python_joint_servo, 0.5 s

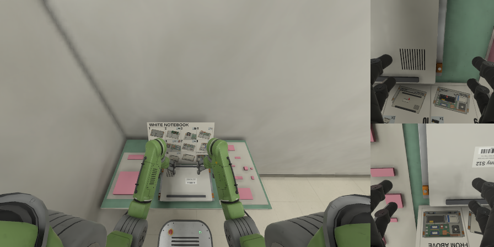R joints -10 -19 38 93 121 147 40, 409 -142 91, 0 0 -100, 0 100 0, 110, tips 18 -63 147, 18 63 146, -18 63 147, -18 -63 147. L joints -11 -16 34 96 119 149 40, 407 133 90, 0 0 -100, 0 100 0, 111, tips 18 63 146, 18 -64 146, -18 -63 146, -18 63 147. Torso joints 829. Base. Camera 112 0 825, 68 0 -74, 0 -100 0
right.servo_j([-0.169, -0.331, 0.671, 1.626, 2.104, 2.566, 0.701])
right.gripper.move(0.110)
right.move_thumb(0.018, -0.063, 0.147)
right.move_index(0.018, 0.063, 0.146)
right.move_middle(-0.018, 0.063, 0.147)
right.move_ring(-0.018, -0.063, 0.147)
left.servo_j([-0.196, -0.286, 0.590, 1.675, 2.072, 2.607, 0.696])
left.gripper.move(0.111)
left.move_thumb(0.018, 0.063, 0.146)
left.move_index(0.018, -0.064, 0.146)
left.move_middle(-0.018, -0.063, 0.146)
left.move_ring(-0.018, 0.063, 0.147)
torso.move(0.829)
base.move(0.000, 0.000, 0.000)

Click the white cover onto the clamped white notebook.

finish()
